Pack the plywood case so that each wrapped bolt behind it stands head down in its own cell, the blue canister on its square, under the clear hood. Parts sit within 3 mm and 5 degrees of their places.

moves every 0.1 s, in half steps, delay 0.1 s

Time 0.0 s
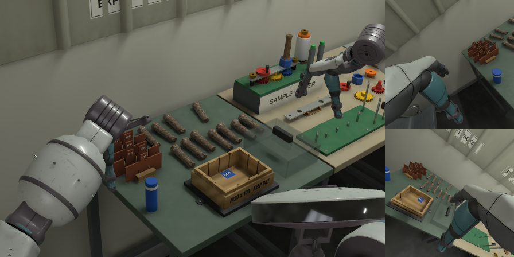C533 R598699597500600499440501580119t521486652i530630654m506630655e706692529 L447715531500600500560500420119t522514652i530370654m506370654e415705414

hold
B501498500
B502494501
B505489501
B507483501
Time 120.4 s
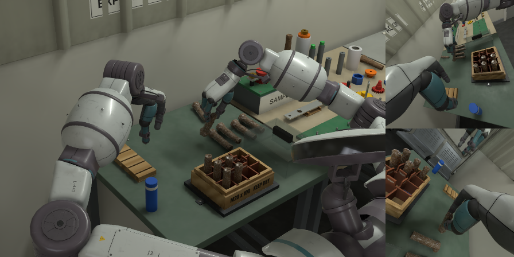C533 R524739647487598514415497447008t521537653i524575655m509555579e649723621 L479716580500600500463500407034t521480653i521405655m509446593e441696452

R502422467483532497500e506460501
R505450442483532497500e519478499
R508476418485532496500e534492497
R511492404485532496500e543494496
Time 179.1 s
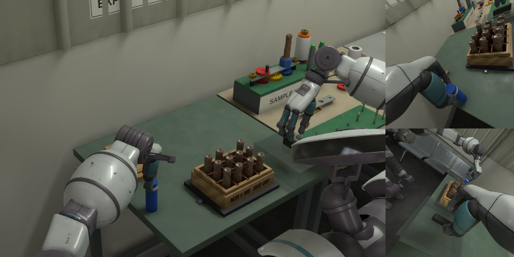C533 R591744626497600496422495437042t521527653i533589655m509589655e707722602 L478752569500600505489505401017t521469653i523418655m509446589e438711432

Rt500505499i500497499m500497499 Lm500500496
Rt500502500i500499500m500498500 L500494500m500500496
Rt500501500i500498500m500498499 L500468500
Rt500505499i500496499m500496499 L500436500m500500496e501472502
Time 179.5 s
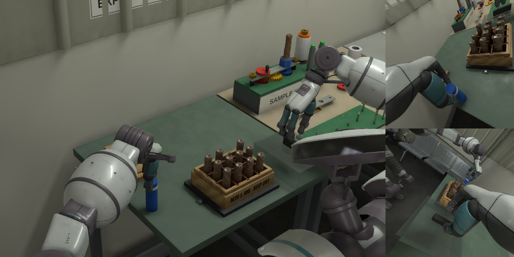C533 R591744626497600496422495437036t521530653i533586655m509586654e707722602 L478750569500600505489505401017t521469653i523418655m509446584e438710432

Rt500499500i501500500m500499500 L500410500e502458503
Rt500499501m500501501 L502396499m500500497e503460508
Ri500502501 L503392501m500499497e504460517
L506394506e503456519
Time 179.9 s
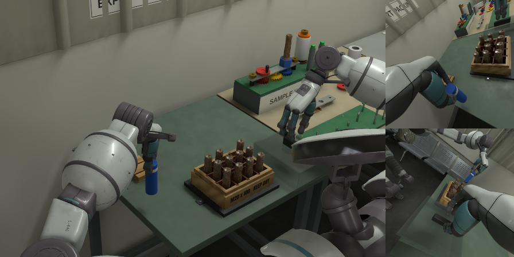C533 R591744626496600496422495437036t521530653i534586655m509586655e707722602 L478729569500600505489505401017t521469653i523418655m509445580e439702434

L527412523501500497500e507458539
L551432541501500494500e508462559
L573466555498502494500e509470575
L579488565498500494500e511478582
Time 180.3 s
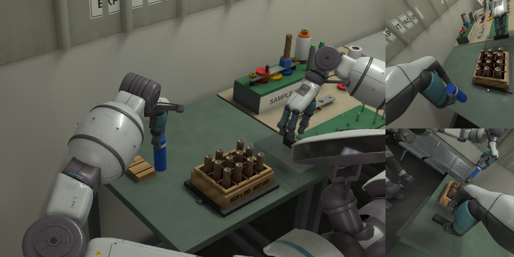C533 R591744626497600496422495437036t521530654i534586655m509586655e707722602 L488715576503600505488505401017t521469653i523418655m509445578e441694445

L585500566499500491500e514484587
L584502565499500491500e516486583
L584498565502500492500e520484580
L585500566502500492500e524486583
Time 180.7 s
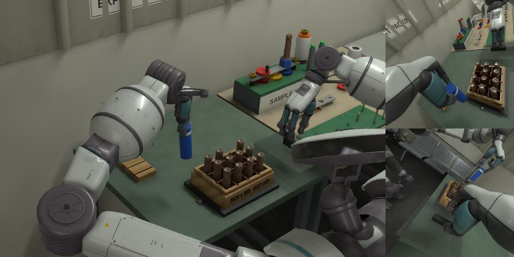C533 R591744626497600496422495437036t521530654i534586655m509586655e707722602 L506715589509600504489505401017t521469653i523418655m509445578e444690463

L585498566500500493500
L584502565500500493500
L584498565502500492500e532494582
L580502562502500492500e535488575
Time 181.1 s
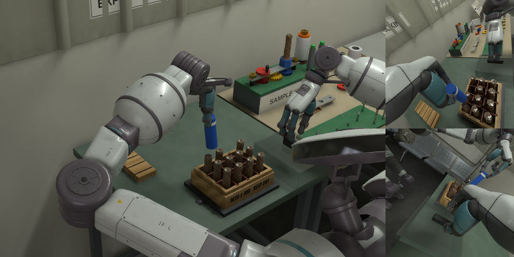C533 R591744626497600496422495437036t521530654i534586655m509586655e707722602 L524715603515599503489505401017t521469653i523418655m509445578e451688481

L563512547e528498561
L542520530501500497500e517510539
L519514514e507508517
Le501506504
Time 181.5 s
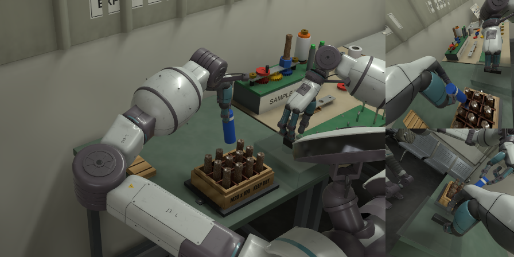C533 R591744626497600496422495437036t521530654i534586655m509586655e707721602 L534718610517598502489504401017t521469653i523418655m509445578e455689490

hold
hold
L499502503
L497508507498500501500
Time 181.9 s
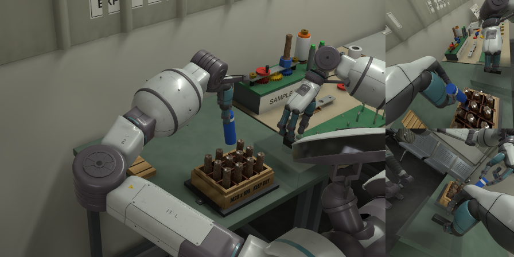C533 R591744626497600496422495437036t521530654i534586655m509586655e707721602 L534718611517598503489505401017t521469653i523418655m509445578e455689490

L497526507
L499540503498500501500
R500500500 L500548500e497518502
L500548500e495514496
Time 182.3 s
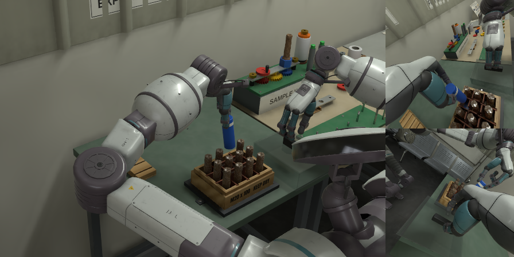C533 R591744626496600496422495437036t521530654i534586655m509586655e707721602 L534725611516599502489504401017t521469653i523418655m509445578e455692491

Re498500501 L502548499
L502542496
L499536496
L494510502
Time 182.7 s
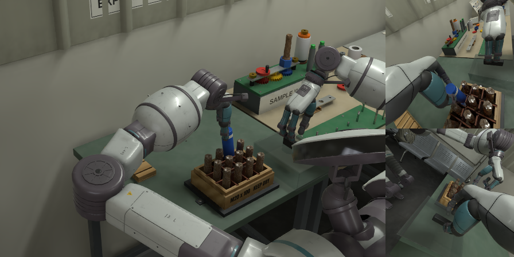C533 R591744626497600496422495437036t521530654i534586655m509586655e707722602 L534734611517599502489504401017t521469653i523418655m509445578e454696491

L497512499e499502498
L503520498e501500502
L512526499499500506500
L516530499501500512500
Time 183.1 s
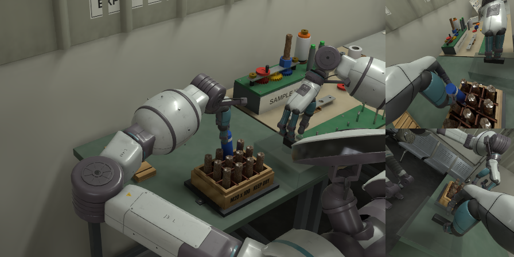C533 R591744626497600496422495437036t521530654i534586655m509586655e707722602 L534738611515599502489503401017t521469653i523418655m509445578e454697491

L518530498503500515500
L517530496501500516500
L515530497501500516500
L514530500503500515500
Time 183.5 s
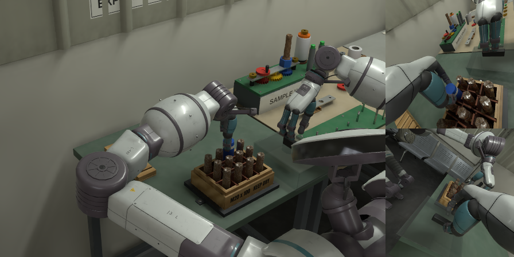C533 R591744626497600496422495437036t521530654i534586655m509586655e707722602 L537745610504600503488503401017t521469653i523418655m509445578e456696494

L507524500502500511500
L502514499
L500504500
L500500500
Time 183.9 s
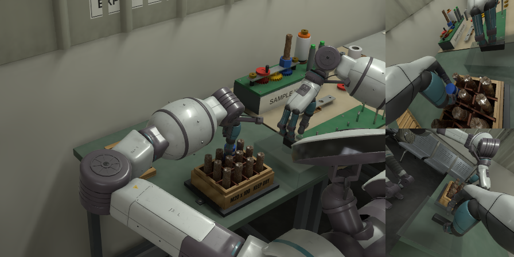C533 R591744626497600496422495437036t521530654i534586655m509586655e707722602 L538748610500600504488504401017t521469653i523418655m509445578e457696496

hold
hold
L500500500t501494499i501506499
L500502500t499500500i500501500
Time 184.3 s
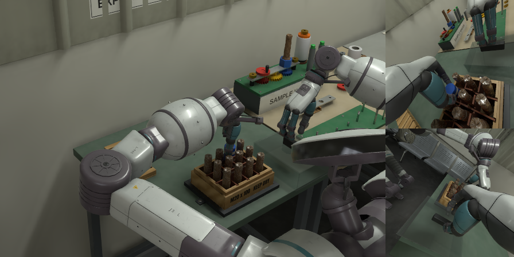C533 R591744626497600496422495437036t521530654i534586655m509586655e707722602 L538748610500600504488504401018t521469653i523418655m509445578e457696496

Lt500501500i500499500
L500496500e503490501
L500470500t500501500i500499500e502478496
L498446494499500498500e501470490
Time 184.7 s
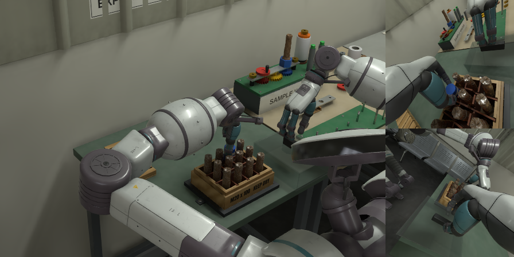C533 R591744626497600496422495437036t521530654i534586655m509586655e707722602 L538747611500600504488504401020t521471653i523416655m509445578e457694496

L485446467497500492500t500505500i499495500m500500501
L468464437497500485500t501506500i499492500m500501507
L454486416498500479500t500504500m500502509e449526404
L451498412497500478500m500501509e450528396
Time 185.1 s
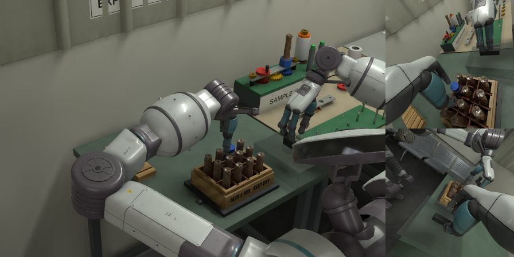C533 R591744626496600496422495437036t521530654i534586655m509586655e707722602 L533738599508600503489504401028t521476653i522409655m509446585e450694483

L464506428496500483500m500500507
L478510452497502488500m500499505
L490514478
hold
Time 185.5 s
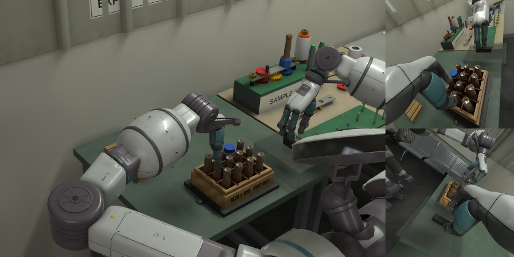C533 R591744626496600496422495437036t521530654i534586655m509586655e707721602 L528740588518598501488504401029t521477653i522408655m509446592e445699470

L500502500
hold
hold
hold
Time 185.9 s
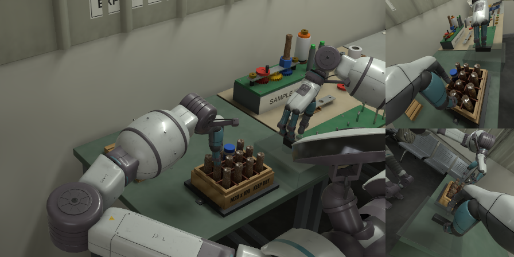C533 R591744626496600496422495437036t521530654i534586655m509586655e707721602 L528740588518598501488503401029t521477653i522408655m509446592e445699470

L500518500t500496500i500504500
L500538500t500494500i500506500
L500546500i500506500
L500538500t500495500i501506500
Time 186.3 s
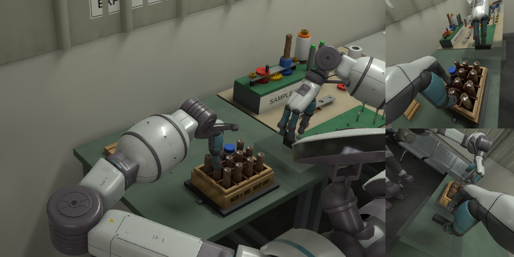C533 R591744626497600496422495437036t521530654i534586655m509586655e707721602 L528746588518598501488503401022t521472653i522413655m509446592e444703470

L500522500t500496500i501506500
Lt500496500i501506500
Lt500495500i500506500
Lt500495500i500506500
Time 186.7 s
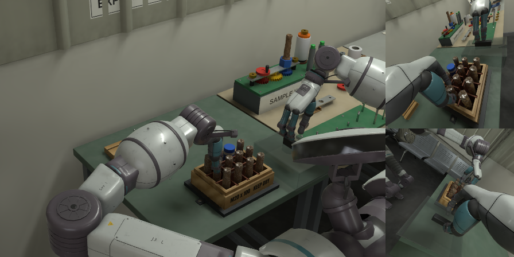C533 R591744626497600496422495437036t521530654i534586655m509586655e707721602 L528749588518598501488503401013t521467653i523421655m509446592e444704470

Lt500495500i501506500
Lt500500499
Lt500493498i501507498m500500499
Lt501486496i502513495m500500496
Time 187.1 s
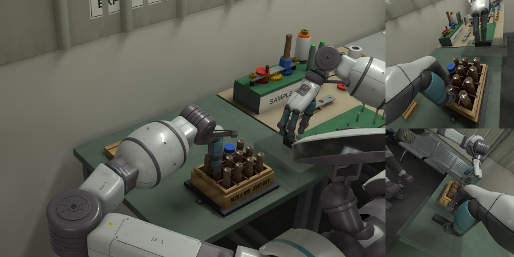C533 R591744626497600496422495437036t521530654i534586655m509586655e707721602 L528749588518598501488503401009t521465653i524425655m509445592e444704470

Lt502480495i503517494
Lm500500496
Lm500500496
Li502517494m500500496
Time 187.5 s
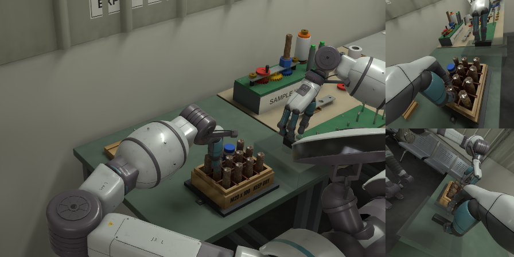C533 R591744626497600496422495437036t521530654i534586655m509586655e707721602 L528749588518598501488503401007t521463653i525425655m509445587e444704470

Lm500500496
L501496497
L501494497500498500500t503482495m500500496
hold
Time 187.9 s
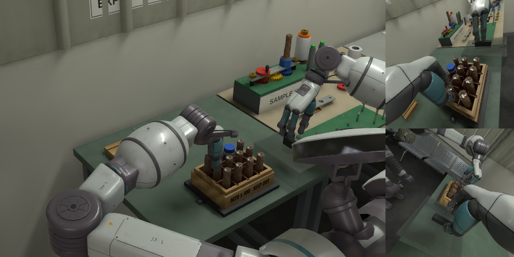C533 R591744626497600496422495437036t521530654i534586655m509586655e707721602 L528749588518598501489503401007t521463653i524425655m509445582e444704470

L501496497m500499497
Le499490496
hold
L500498500
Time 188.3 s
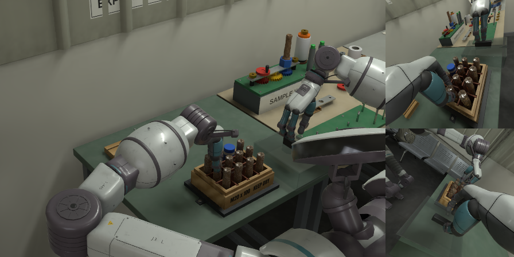C533 R591744626497600496422495437036t521530654i534586655m509586655e707721602 L528748588518598501489503401008t521463653i524425655m509444579e444703469

hold
hold
L498498501
hold
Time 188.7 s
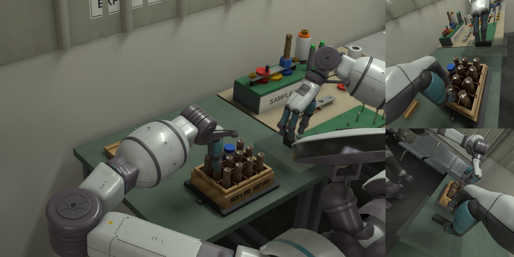C533 R591744626497600496422495437036t521530654i534586655m509586655e707721602 L528748588518598501489503401008t521463653i524425655m509444579e444703469

Lt505482495m500500499
hold
hold
L501500502t501491498i501509498
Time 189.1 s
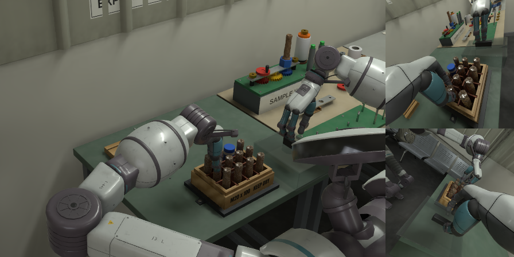C533 R591744626497600496422495437036t521530654i534586655m509586655e707721602 L528748588518598501489503401008t522463653i524425655m509444579e444703469

Lt499500500i500500501m500500501
L500500500i500499500
L500496500t499501500
L500478500t500501500i500500499
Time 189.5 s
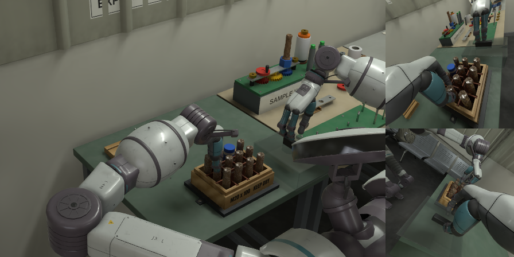C533 R591744626497600496422495437036t521530654i534586655m509586655e707721602 L528748588518598501489503401011t521465654i524423655m509444579e444703470

L500456500i500499499
L500436500t500504499i499495499
L500428500t501508499i499490500m500502504e506464501
L500438500t500510500i498488500m500501504e504468499
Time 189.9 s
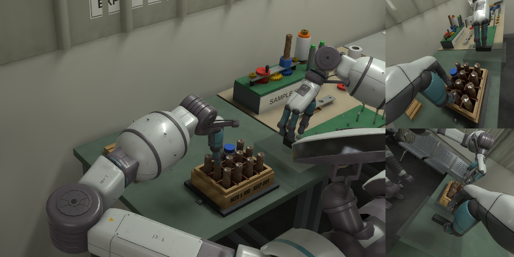C533 R591744626497600496422495437036t521530654i534586655m509586655e707721602 L528737588518598501489503401017t521469653i523418654m509445581e445698470

L500456500t500506500m500502509e503474498
L500478500t500502500m500500508e502486499
Lm500500507
Lm500499504
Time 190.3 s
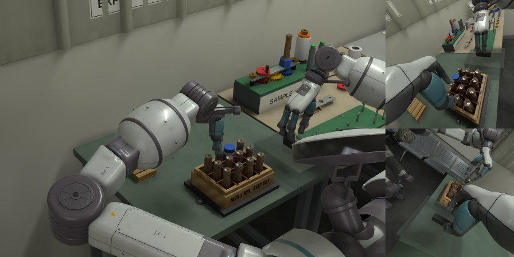C533 R591744626497600496422495437036t521530654i534586655m509586655e707722602 L528731588518598501489503401026t521475653i522410654m509446590e445694470

hold
R500504500t500503500i500497500m500498500 L494500499500502500500t500502500i499497500
R500522500t500506500i500494500m500495500 L475492495499504503500t500504500i499495500
R500540500t500506500i500494500m500495500 L450484490501508504500
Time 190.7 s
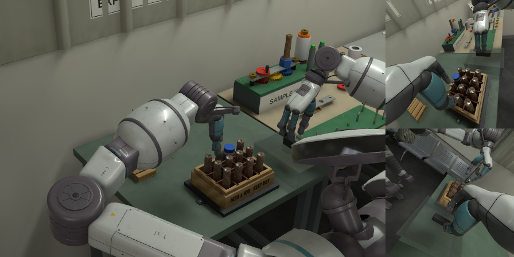C533 R591746626496600496422495437031t521533654i534583655m509584655e707722601 L526730588517599501488503401030t521476653i522407654m509446592e445695469

R500546500t500505500i500494500m500494500 L429478487500510507500i500498500
R500542500t500505500i500494500m500494500 L416474486501512509500e490500459
R500524500t500505500i500494500m500494500 L411472485501514509500e491502461
R500510500t500505500i500499500m500498500 L410472483501514509500e493500464
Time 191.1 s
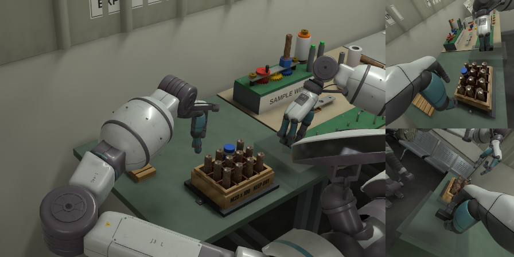C533 R591754626497600496422495437017t522539654i534576655m509577655e708724601 L509725585511599500479503402033t521479653i521405654m509446592e443695460

Rt500502500m500501500 L412474484499514510500
Rt501510497i499493498m500495498 L412470484499514510500
Rt502520493i498487496m499489496 L414474485499514510500
Rt503528489i497483494m499485493 L416474486499514510500
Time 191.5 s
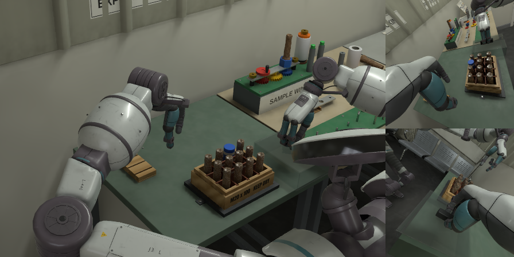C533 R591754626496600496422495437013t522542653i534575655m509575654e709723600 L490719582505600500469501405033t521479653i522405654m509446592e441697454

L432478488500510507500e497492485
Rt503528489 L451484492499506506500
Rm499487494 L473490496501504504500
L492498498
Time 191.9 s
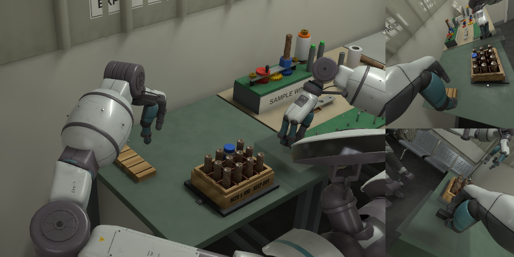C533 R591754626497600496422495437012t521542653i533575655m509575654e709723600 L479715580501600500463500407033t521479653i522405654m509446592e441696452

hold
hold
R500468500
R500436500
R499410498
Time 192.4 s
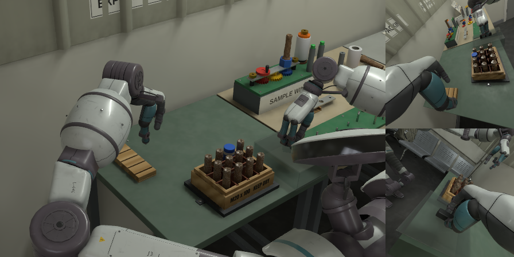C533 R591750627497600496422495437012t521542653i533575655m509575654e708723601 L479716580500600500463500407033t521479653i522405654m509446592e441696451

R499400498e478480514
R500396500e475476517
R496400498500504500500e475478517
R484416491500514500500e478484514
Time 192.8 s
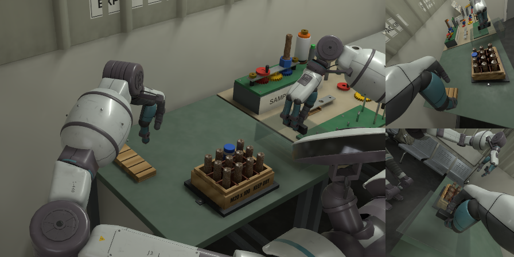C533 R591730626496600496422495437012t521542653i533575655m509575654e703719604 L479716580500600500463500407033t521479653i522405654m509446592e441696451

R471430485500526500500e487486509
R463454477500532500500e497488502
R459474474498536501500
R459490474500538500500
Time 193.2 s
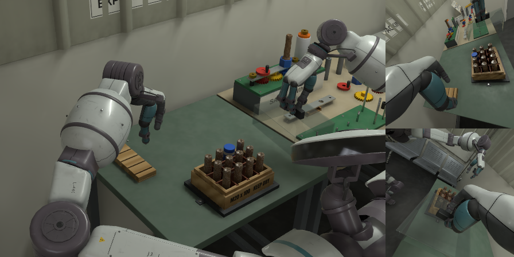C533 R585718623496600497412495453012t521542653i533575655m509575654e701716606 L479716580500600500463500407033t521479653i522405654m509446592e441696451

R459500474501538502500
R457500475501538502500
R457500475499538503500
R457500475499538503500
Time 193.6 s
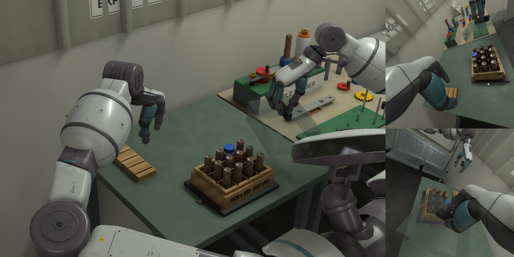C533 R576717618496600498402496479012t521542653i533575655m509575654e700715606 L479716580500600500463500407033t521479653i522405654m509446592e441696451

R459500474501538502500
R459500474501538502500e486488507
R457500475501538502500e482486509
R457500475501536502500
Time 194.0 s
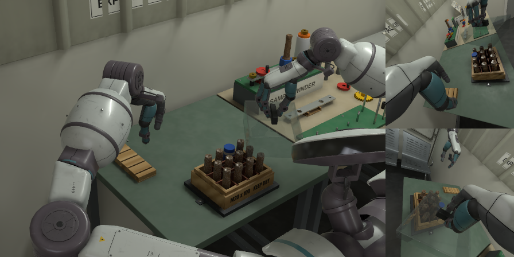C533 R567718613495600500400495507012t521542653i533575655m509575654e697713608 L479716580500600500463500407033t521479653i522405654m509446592e441696452

R458500473500536500500
R458502473500538500500
R457500475503538501500
R457500475503538501500
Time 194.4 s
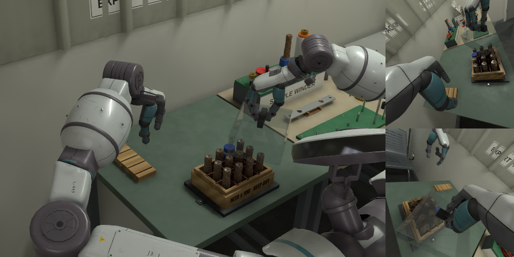C533 R558719608496600501406496534012t521542653i533575655m509575654e688711612 L479716580500600500463500407033t521479653i522405654m509446592e441696451

R459498474501536502500
R459498474501536502500e437478520
R457498475501538502500e429474520
R457498475500538500500e425474521
